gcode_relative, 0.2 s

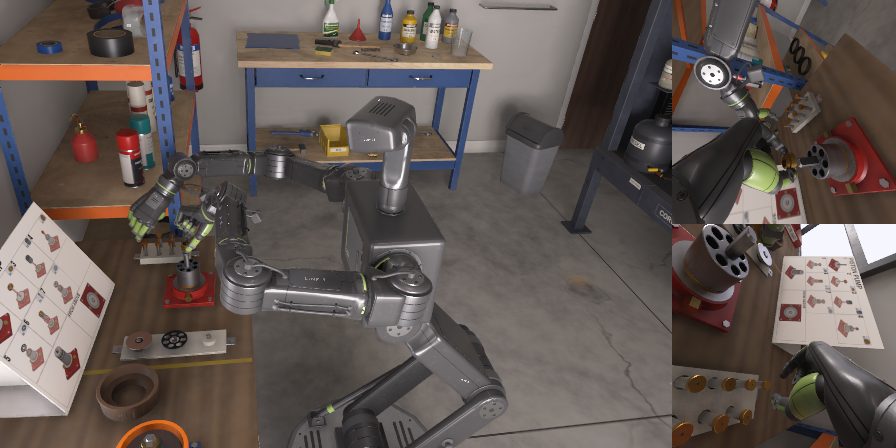R 624 -316 92, 38 -23 -89, 50 87 -1, 14, tips 15 26 124, 16 67 125, 6 44 75, -10 40 66, -22 39 60. L 495 -170 154, 50 13 -86, -25 97 0, 11, tips 15 -29 125, 15 -66 126, 7 -44 66, -10 -42 59, -22 -40 54. Base. Camera 370 1039 992, -18 -82 -54, -98 17 6

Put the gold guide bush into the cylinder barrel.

T1 G91 G1 X0.0 Y0.0 Z0.0 A0.0 B0.0 C0.0 S14.3
T2 G91 G1 X0.3 Y1.1 Z-2.6 A0.2 B-0.2 C0.0 S0.0
